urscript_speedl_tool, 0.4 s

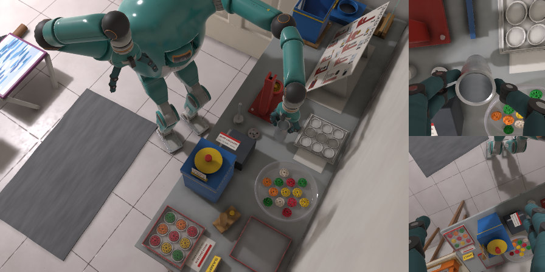R -249 993 694, 0 100 0, 82 0 57, 126, tips 0 -75 146, 12 74 147, -12 74 147. L 275 1311 678, 0 100 -1, 76 0 -65, 41, tips 0 29 145, 12 -29 147, -12 -29 147. Base. Camera 1440, -2 90 44, 100 2 0

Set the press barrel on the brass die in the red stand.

speedl(in_tool([0.000, 0.000, 0.000, 0.00, 0.00, 0.00]), a=5) # right
rq_move(0) # right
set_thumb([0.000, 0.000, 0.000]) # right
set_index([0.000, 0.000, 0.000]) # right
set_middle([0.000, 0.000, 0.000]) # right
speedl(in_tool([0.191, -0.047, -0.096, 0.01, -0.01, -0.64]), a=5) # left
rq_move(201) # left
set_thumb([0.000, 0.000, 0.000]) # left
set_index([0.000, 0.000, 0.000]) # left
set_middle([0.000, 0.000, 0.000]) # left
set_base([0.000, 0.000, 0.000])
